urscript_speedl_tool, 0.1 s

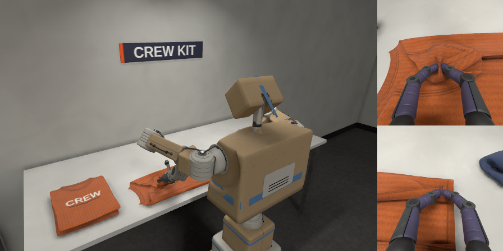R 226 795 1443, -44 59 67, 83 0 55, 0, tips 0 -5 146, 0 11 147. L -143 783 1118, -44 62 66, 83 0 55, 1, tips 0 8 147, 0 -9 148. Base. Camera 1633, 0 37 93, 100 -1 0

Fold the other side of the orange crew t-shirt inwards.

speedl(in_tool([-0.005, -0.002, -0.009, 0.00, 0.00, 0.00]), a=5) # right
rq_move(255) # right
set_thumb([0.000, -0.067, 0.048]) # right
set_index([0.000, 0.074, 0.063]) # right
speedl(in_tool([-0.006, -0.001, -0.010, 0.00, 0.00, 0.00]), a=5) # left
rq_move(255) # left
set_thumb([0.000, 0.060, 0.016]) # left
set_index([0.000, -0.060, 0.029]) # left
set_base([0.000, 0.000, 0.00])
